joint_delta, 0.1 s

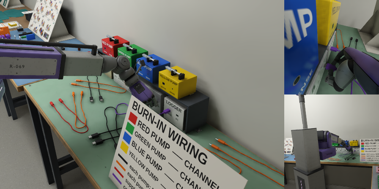R joints -22 74 137 -41 -58 121, 730 164 851, 40 21 -89, 32 -94 -8, 0, tips 18 34 105, 19 59 103, 7 32 70, -8 28 64, -17 31 56. Torso joints 704. Base. Camera 483 -861 1530, 16 84 -51, 98 -20 -1

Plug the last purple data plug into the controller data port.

R504500500508513483500t505529477i506476479m500500500r500500498l500500500 B500500500
